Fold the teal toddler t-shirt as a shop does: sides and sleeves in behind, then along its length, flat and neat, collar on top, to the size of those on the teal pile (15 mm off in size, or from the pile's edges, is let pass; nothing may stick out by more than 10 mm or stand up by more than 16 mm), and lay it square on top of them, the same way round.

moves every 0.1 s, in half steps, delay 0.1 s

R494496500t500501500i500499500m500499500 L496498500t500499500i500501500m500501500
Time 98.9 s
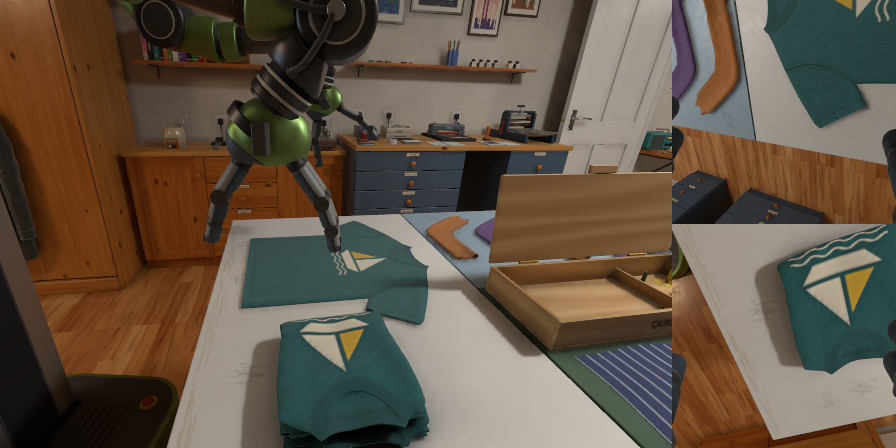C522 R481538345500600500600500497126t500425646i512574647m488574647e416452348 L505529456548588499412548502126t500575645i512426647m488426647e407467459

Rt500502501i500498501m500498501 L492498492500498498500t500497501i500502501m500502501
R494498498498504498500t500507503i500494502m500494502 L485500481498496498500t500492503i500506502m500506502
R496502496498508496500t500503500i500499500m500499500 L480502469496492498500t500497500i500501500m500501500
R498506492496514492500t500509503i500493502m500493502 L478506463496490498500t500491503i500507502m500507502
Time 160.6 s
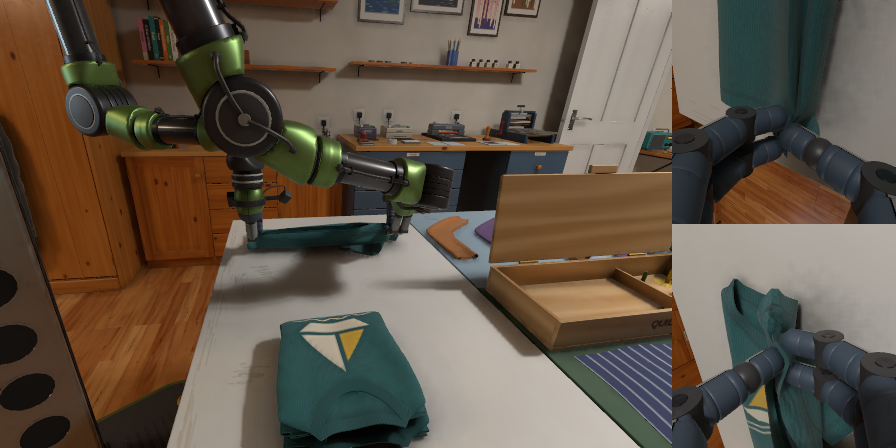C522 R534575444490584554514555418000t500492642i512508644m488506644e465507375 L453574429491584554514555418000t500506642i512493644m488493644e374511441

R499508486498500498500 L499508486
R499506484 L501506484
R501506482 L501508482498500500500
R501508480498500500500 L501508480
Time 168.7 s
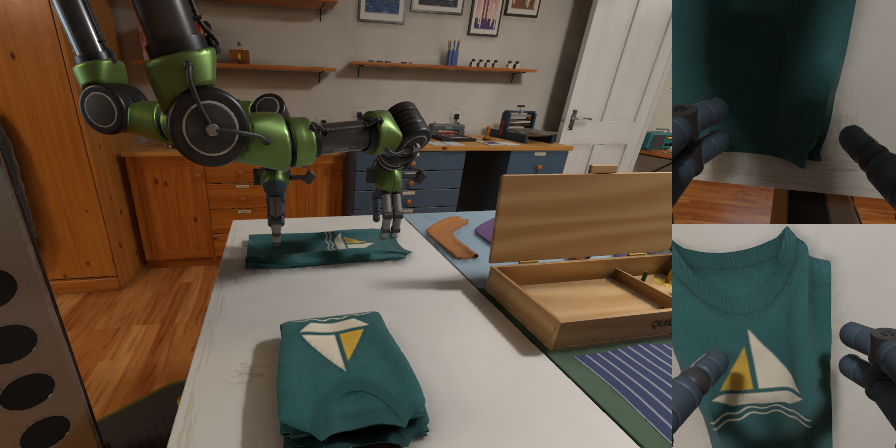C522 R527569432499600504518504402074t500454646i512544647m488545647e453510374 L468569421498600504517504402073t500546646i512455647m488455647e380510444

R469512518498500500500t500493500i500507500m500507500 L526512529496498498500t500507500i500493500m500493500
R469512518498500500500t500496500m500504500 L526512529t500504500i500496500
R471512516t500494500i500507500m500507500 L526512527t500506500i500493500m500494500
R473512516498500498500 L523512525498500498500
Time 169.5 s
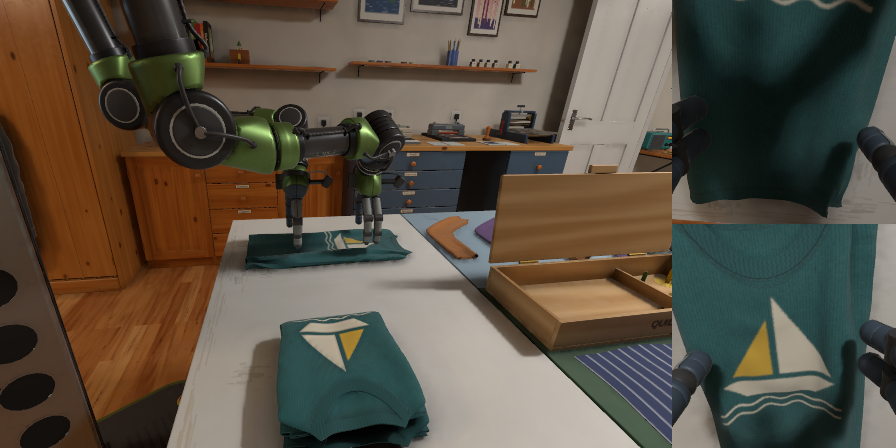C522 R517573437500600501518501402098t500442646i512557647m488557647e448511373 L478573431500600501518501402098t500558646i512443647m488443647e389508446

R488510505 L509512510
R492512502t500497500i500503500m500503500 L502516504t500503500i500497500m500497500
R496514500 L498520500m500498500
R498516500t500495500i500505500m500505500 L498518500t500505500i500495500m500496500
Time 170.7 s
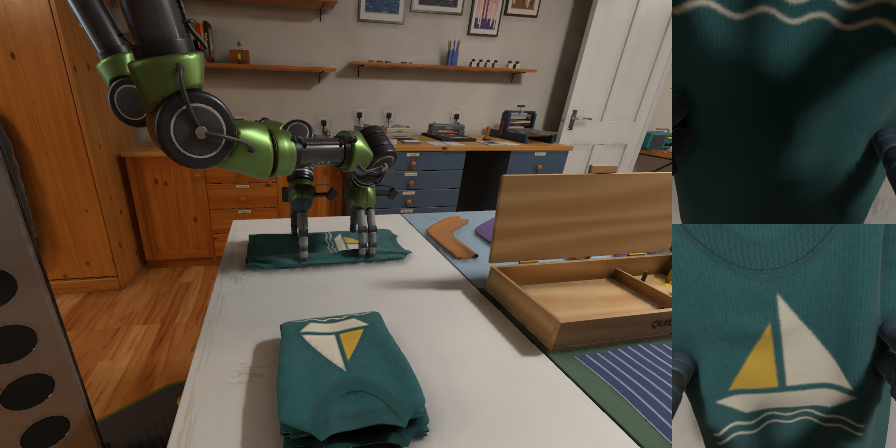C522 R515581439500600500518500402120t500431646i512569647m488568647e447511373 L480582433499600500518500402120t500569646i512431647m488432647e393506447

hold
Rt500504501i500497501m500497501
Rt500506501i500495501m500495501
hold
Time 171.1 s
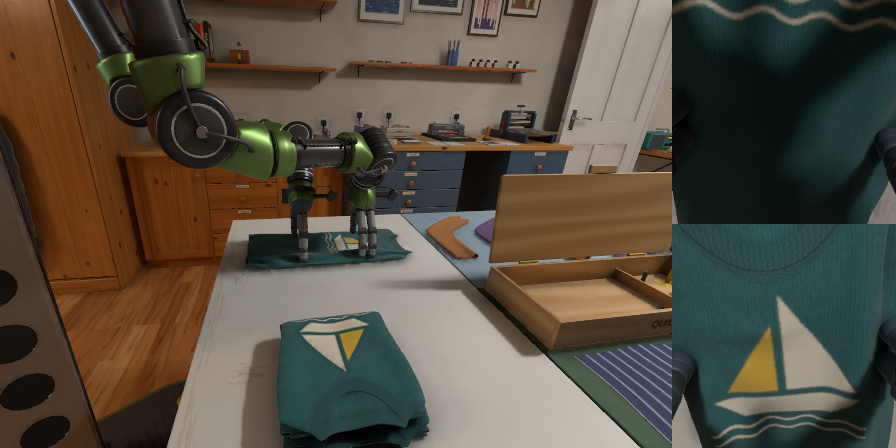C522 R515582439500600500518500402119t500432646i512568647m488568647e448511373 L480582433500600500518500402121t500570646i512431647m488432647e393506447

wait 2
Rt500499500i500500499m500500499
R498500500i500501499m500501499
Rt500498499 L498502500
R498502500
L498504500
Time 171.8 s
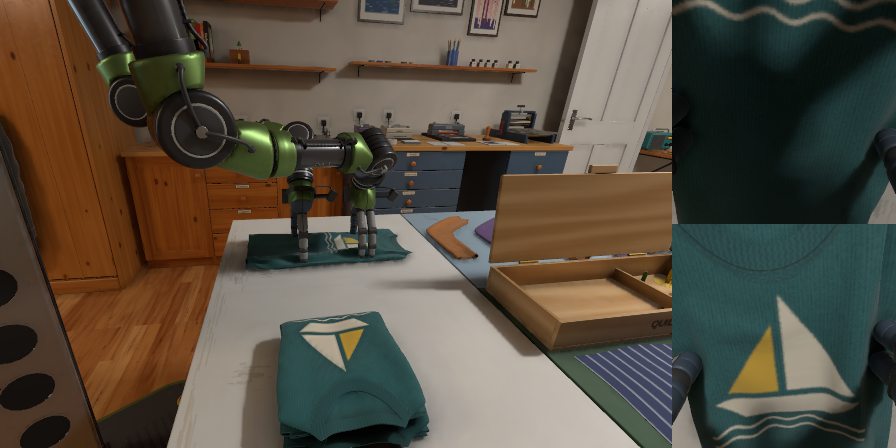C522 R515582439500600500518500402112t500435647i512565647m488565647e448511373 L480582433500600500518500402121t500570646i512431647m488432647e393506447

hold
L498502500
L498502500
R498500500 Li500501499
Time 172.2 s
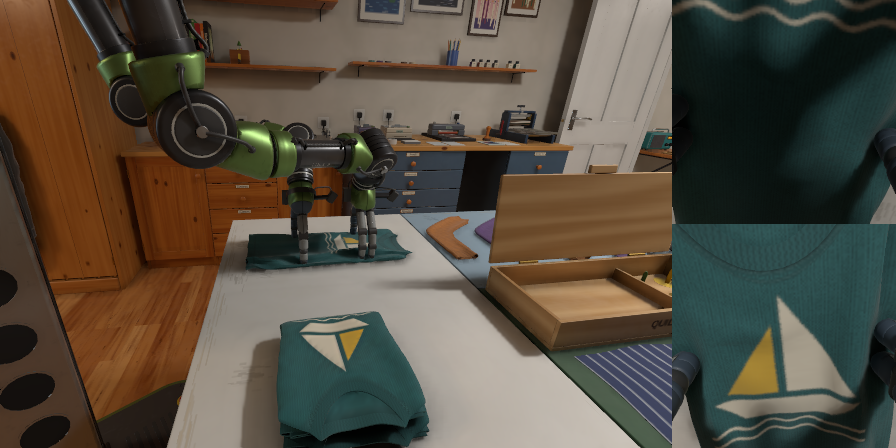C522 R515582439500600500518500402114t500435646i512565647m488565647e448511373 L480583433500600500518501402121t500570646i512431647m488432647e393506447

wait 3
Lt500499500
hold
R498500498
L496502500i500501501
R498502500
hold
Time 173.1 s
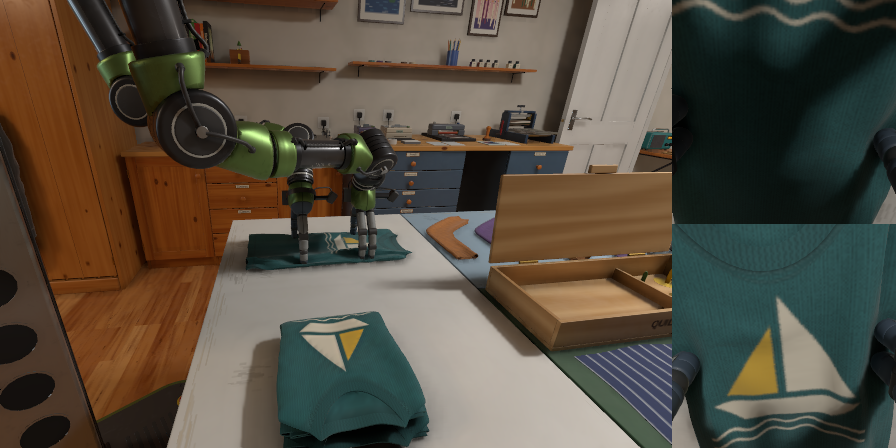C522 R515582439500600500518500402114t500435646i512565647m488565647e448511373 L480583433500600501518501402120t500569646i512431646m488432647e393506447

Li500502501
Lt500502500i500500501m500498500
Rt500498500i500501500m500501500 Li500499501
R498498500t500496500i500503500m500503500 Lt500502500m500498500
Rt500495500i500504500m500504500
Rt500496500m500503500
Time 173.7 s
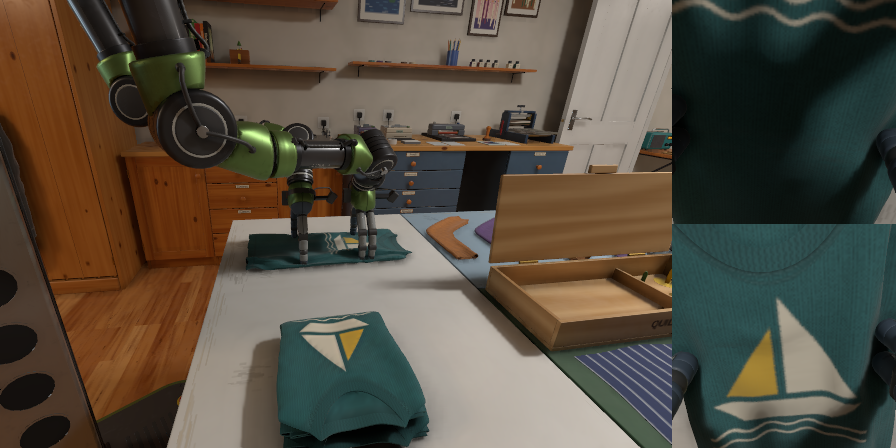C522 R515583439500600500518500402117t500433646i512567647m488567647e448511374 L480583433500600501518501402124t500571645i512430647m488430647e393506447

R496498498i500502500
Rt500497500i500503500m500503500 L498502500t500502500i500498500m500498500
Rm500502500 Lm500497500
R498500500t500496500i500503500m500503500 Lt500504500i500496500m500495500
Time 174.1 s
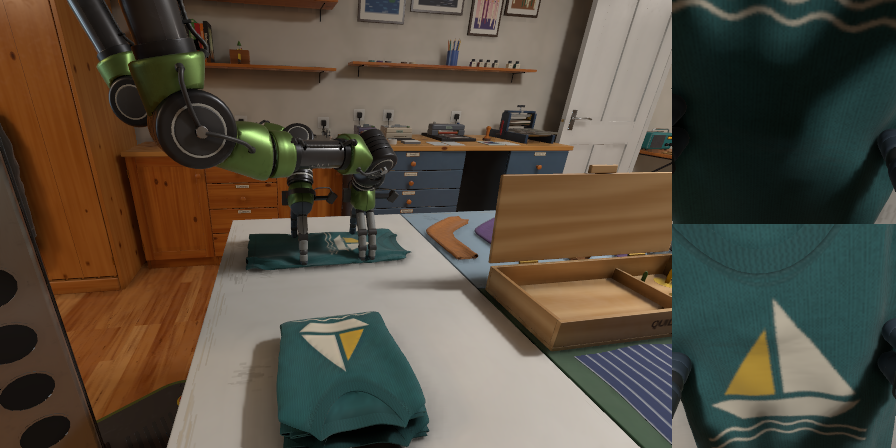C522 R515582439500600500518500402125t500428646i512571647m488571647e448511373 L480583433500600501518501402126t500572645i512429647m488429647e393506447

R498502500t500498500i500502500m500502500 Lt500504500i500497500
Li500497499
R498502500
R498502500 Lt500499500m500500499
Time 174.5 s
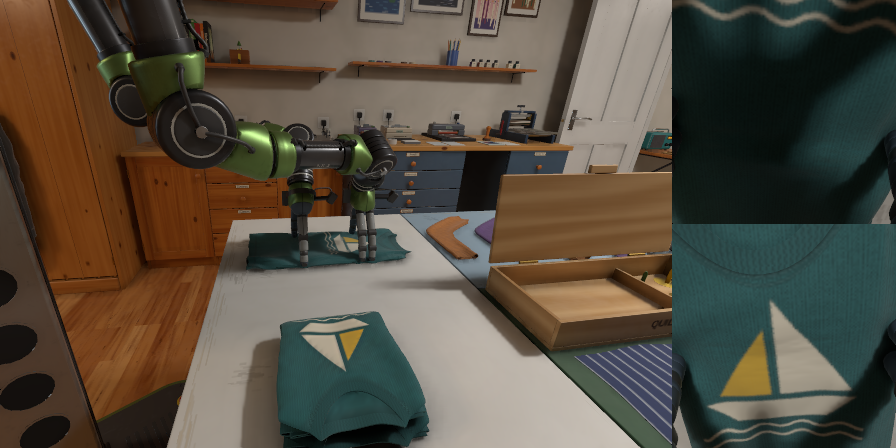C522 R515583439500600500518500402126t500425646i512574647m488574646e448511373 L480583433500600501518501402126t500577645i512425647m488424647e393506447

Lt500498500
Li500501500
Lm500501500
hold
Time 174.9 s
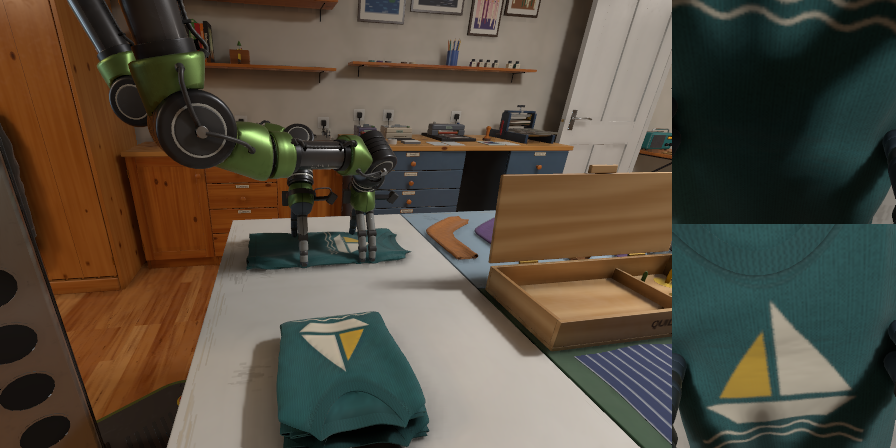C522 R515583439500600500518500402126t500425646i512574647m488574646e448511373 L480584433500600501518501402126t500575645i512425646m488425646e393506447

Rt500500499
R498498500
R498492500t500499499 L496494500498500498500m500501501
R498484500498502500500 L496484500i500501500m500502501
R500472502 L494470498
